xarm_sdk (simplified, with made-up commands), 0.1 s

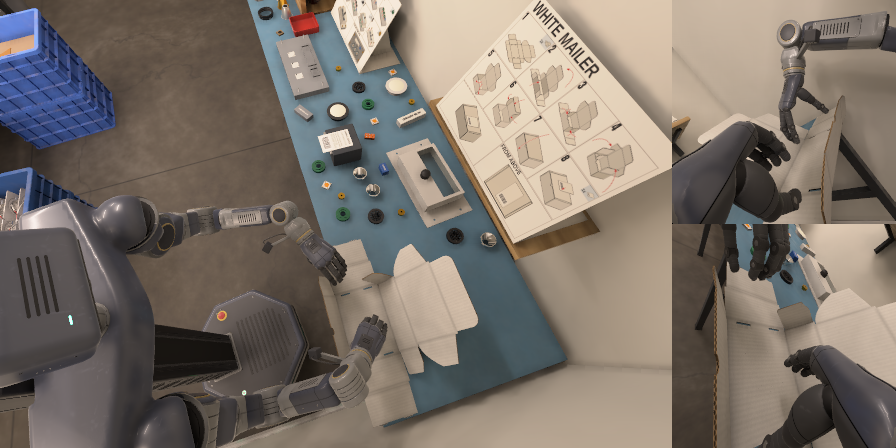R 467 -201 866, 5 -9 -99, 73 69 -2, 96, tips 15 -12 123, 21 105 124, 4 107 126, -13 107 122, -28 104 102. L 450 0 889, 19 -56 -81, -26 77 -59, 37, tips 15 -21 124, 21 -72 125, 4 -74 125, -12 -73 121, -28 -75 109. Base. Camera 399 -208 1824, 13 36 -93, 92 -40 -2
right.set_servo_cartesian([466.9, -200.7, 865.7, -178.6, 5.9, 133.5])
right.set_gripper_position(850)
right.move_thumb(15.1, -12.4, 122.9)
right.move_index(21.3, 105.3, 124.0)
right.move_middle(4.0, 106.6, 125.6)
right.move_ring(-12.5, 106.7, 121.6)
right.move_little(-28.0, 104.4, 102.2)
left.set_servo_cartesian([449.9, -0.3, 889.2, -143.9, 0.3, -161.4])
left.set_gripper_position(328)
left.move_thumb(14.8, -21.1, 124.2)
left.move_index(20.6, -72.4, 125.3)
left.move_middle(3.9, -73.9, 124.9)
left.move_ring(-12.2, -73.2, 121.5)
left.move_little(-27.9, -74.9, 109.4)
base.move(0.0, 0.0, 0.0)

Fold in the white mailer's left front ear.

right.set_servo_cartesian([456.2, -191.1, 878.3, -177.6, 6.4, 125.1])
right.set_gripper_position(847)
right.move_thumb(15.4, -11.6, 122.9)
right.move_index(21.0, 105.2, 124.0)
right.move_middle(4.0, 107.1, 125.7)
right.move_ring(-12.6, 106.7, 121.6)
right.move_little(-28.2, 104.3, 102.2)
left.set_servo_cartesian([411.1, 16.3, 889.2, -141.9, -0.1, -165.9])
left.set_gripper_position(323)
left.move_thumb(14.9, -21.2, 124.2)
left.move_index(20.4, -72.7, 125.4)
left.move_middle(3.9, -72.8, 124.9)
left.move_ring(-12.2, -73.2, 121.4)
left.move_little(-27.9, -74.5, 109.4)
